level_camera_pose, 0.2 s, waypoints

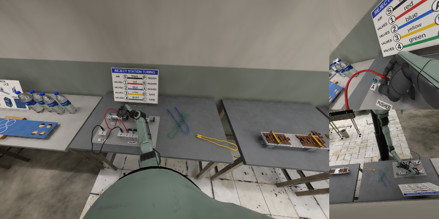R -404 715 609, -91 40 -8, -5 7 100, 0, tips 22 42 128, 25 67 130, 8 54 75, -14 52 67. Base. Head -15 48. Camera 799, 0 74 67, 100 0 0
R399679402409540492495507600000t500500500i500500500m500500500r500500500 B500500500 E500500

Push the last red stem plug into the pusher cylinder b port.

R400679402409540492494507600000t501507497i502491494m500500501
